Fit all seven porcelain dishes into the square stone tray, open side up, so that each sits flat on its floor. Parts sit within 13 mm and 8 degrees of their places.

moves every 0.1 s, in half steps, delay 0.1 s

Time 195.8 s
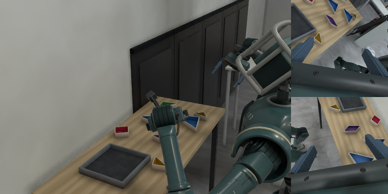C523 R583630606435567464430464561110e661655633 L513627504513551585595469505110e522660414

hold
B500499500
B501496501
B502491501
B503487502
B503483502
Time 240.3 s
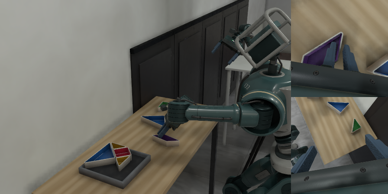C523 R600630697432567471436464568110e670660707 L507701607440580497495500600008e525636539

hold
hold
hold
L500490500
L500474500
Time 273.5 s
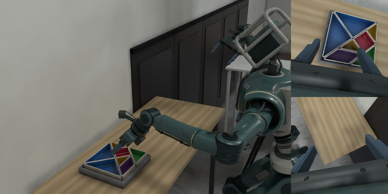C523 R600630697432567471436464568110e670660707 L467668532443575534550499587093e557635467

hold
hold
hold
hold
hold
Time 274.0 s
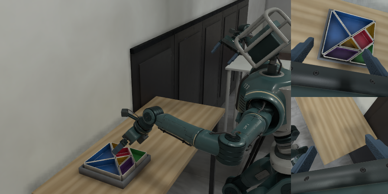C523 R600630697432567471436464568110e670660707 L468667532443575534550499587110e557635467

hold
hold
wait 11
L500502500
hold
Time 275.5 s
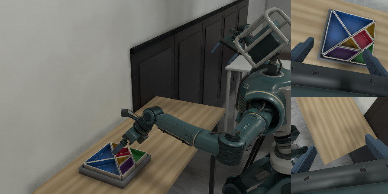C523 R600630697432567471436464568110e670660707 L468667532443575534550499587110e557635467

done
